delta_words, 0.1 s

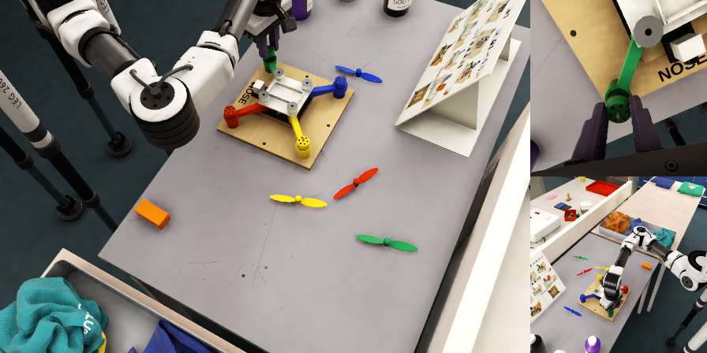R -49 819 783, 0 100 -1, -68 -1 -73, 24. Base. Camera 896, -6 87 49, 100 7 0

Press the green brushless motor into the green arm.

R down 3 tipaway 0 close 24 B500500500
